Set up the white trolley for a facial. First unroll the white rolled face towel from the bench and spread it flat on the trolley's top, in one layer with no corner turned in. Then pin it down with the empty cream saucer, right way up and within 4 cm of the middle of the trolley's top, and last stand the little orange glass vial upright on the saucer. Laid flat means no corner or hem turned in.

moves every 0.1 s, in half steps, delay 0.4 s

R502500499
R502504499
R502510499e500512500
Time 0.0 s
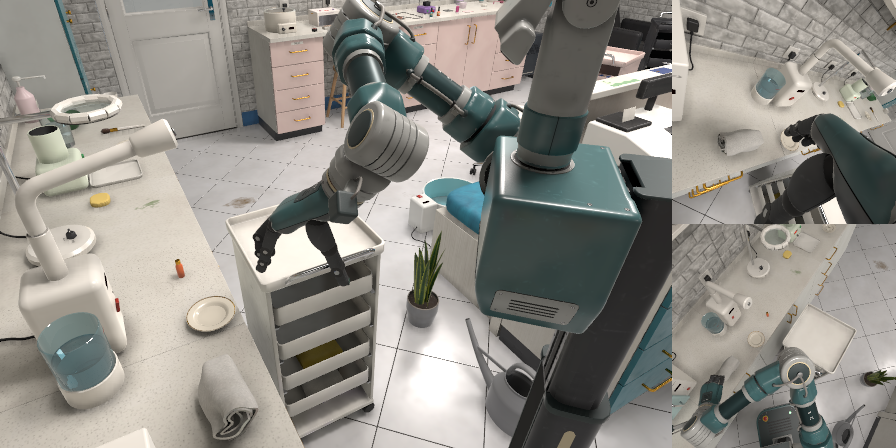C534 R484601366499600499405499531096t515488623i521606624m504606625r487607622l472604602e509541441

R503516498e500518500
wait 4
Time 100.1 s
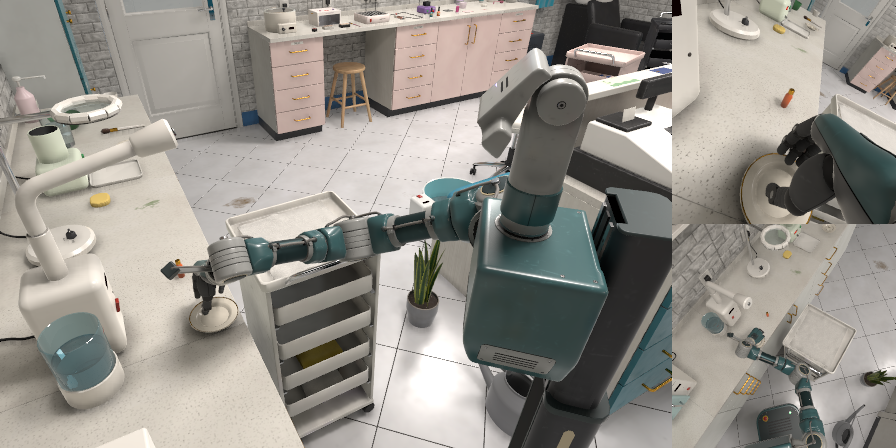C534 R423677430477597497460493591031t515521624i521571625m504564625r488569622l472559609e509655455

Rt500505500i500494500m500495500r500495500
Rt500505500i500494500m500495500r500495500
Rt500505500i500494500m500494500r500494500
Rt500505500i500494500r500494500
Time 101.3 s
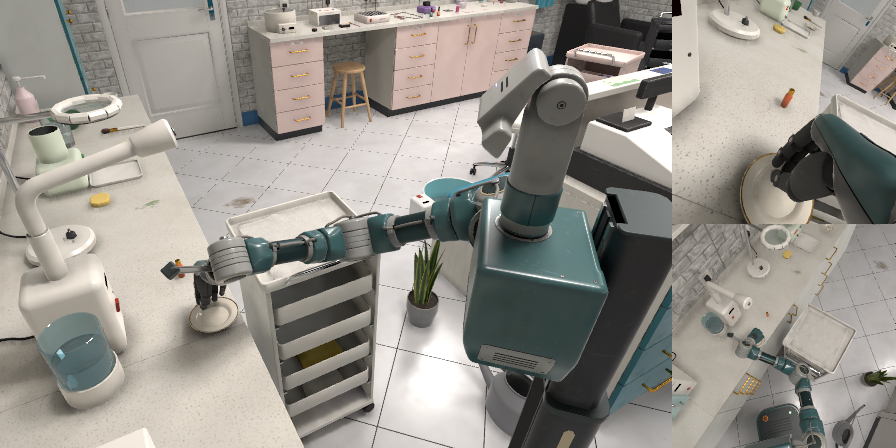C534 R423677430477597497460493591001t515537624i521554626m504552626r488553622l472555609e509655455

Rt500483500i500518500m500521500r500516501l501517497
Rt500482500i500519500m500517501r500518500l500515495
Rt500486499i500519498m500517499r500516499l501511495
Rt500482495i500516495m500514498r500518496l500513492
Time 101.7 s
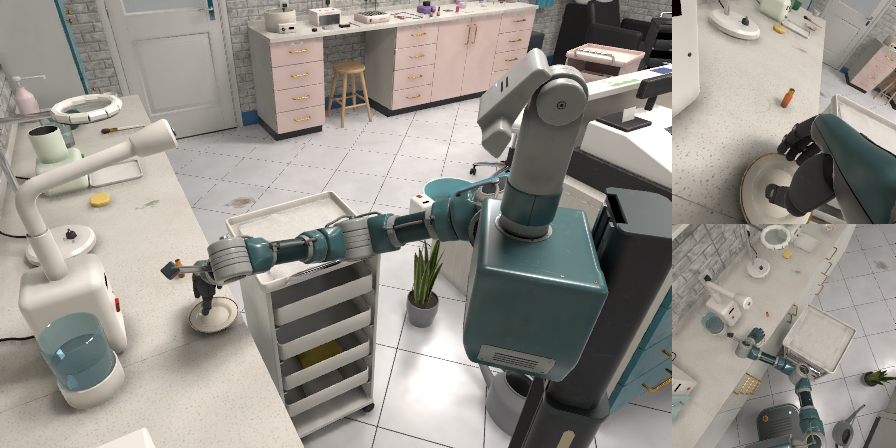C534 R423677430477597497460493591050t515513625i521580626m504577626r488578622l472582610e509655455

Rt500482493i500518491m500520492r500518494l500514490
Rt501480490i500518489m500518491r500517492l499516487
Rt501481488i500519486m500521486r500521486l497517485
Rt500486488i500514487m500513490
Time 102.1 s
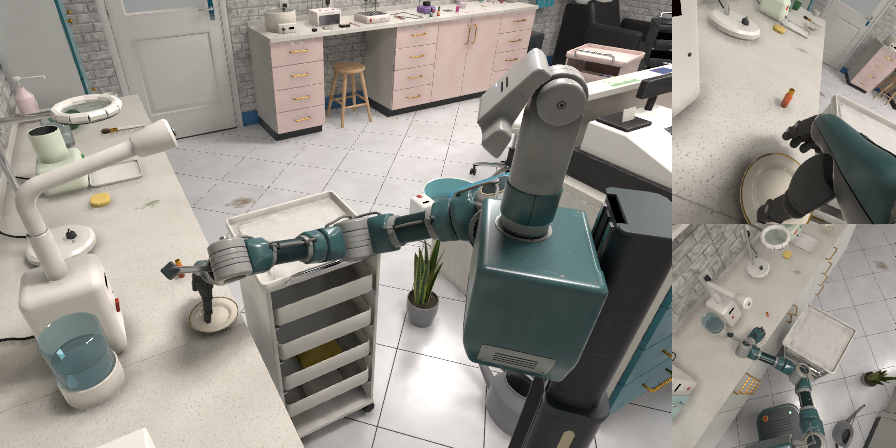C534 R423677430477597497460493591090t515494625i521601626m504597626r488598622l472599605e509655455

R502504496t499498498i500498500m500500501r500500501l499502498
R509516495t499504502i500496503m500497503r500496503l501500500
R512530493i500496503m500497502r500497502l501497503
R510534494t500505503i500496503m500496502r500496503
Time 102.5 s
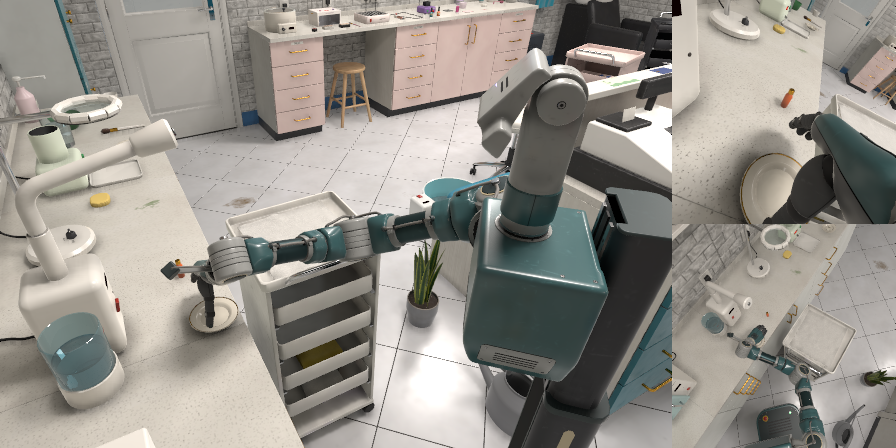C534 R423677430477597497460493591096t516469613i521623613m504623614r487624610l472617592e509655455

R505532497i500495504m500495504r500496503l500497502
R502526499i500496504m500496504l500498502
R501520497t500502501i500497502m500497502r500497502
R501510497t500502502
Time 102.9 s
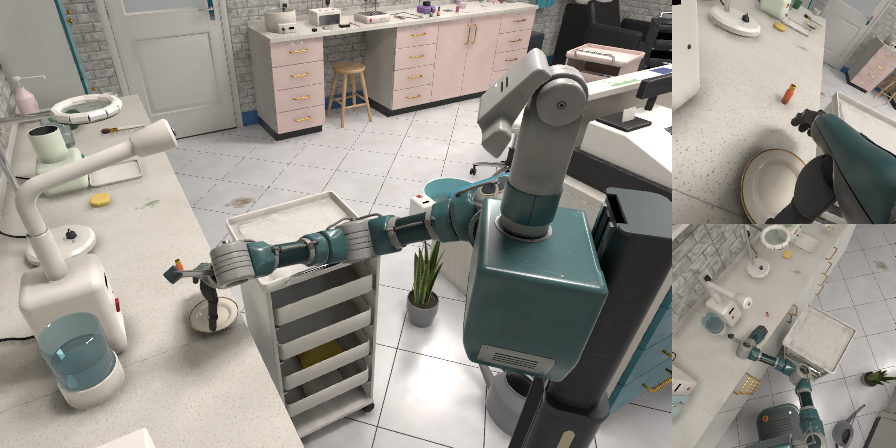C534 R424681430477597497460493591096t515470612i521622613m504623614r487623611l472617592e511658455

Rt500501500i500498500
Rt500502501i500497501m500498501
Ri500501500m500500501
Rt500502501i500501500m500501500r500496503l500496504
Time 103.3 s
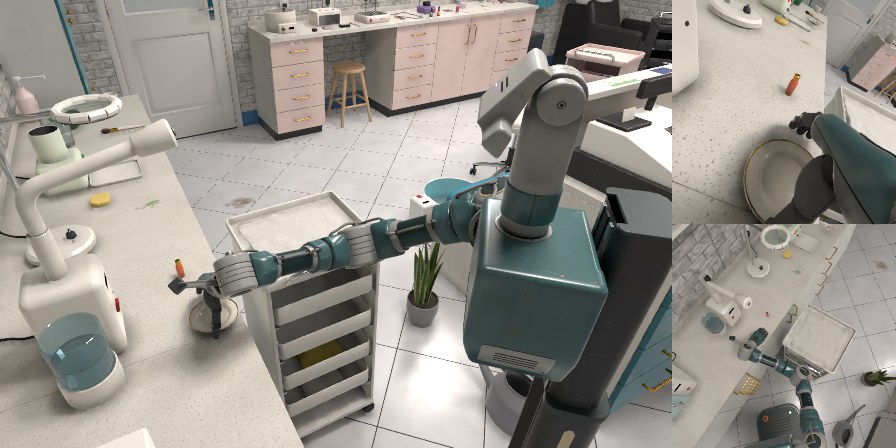C534 R424686430477597497460493591096t515474615i521618617m504618618r488619614l472615594e512659455

Ri500499501m500498502r500497502l500497503
Rt500504502i500495503m500495503r500495503l500495504
Rt500504502r500495503l500496503
Rt500503503i500495503m500494503r500495503l500494504
Rt500502502i500495503m500495503r500495503l500492505
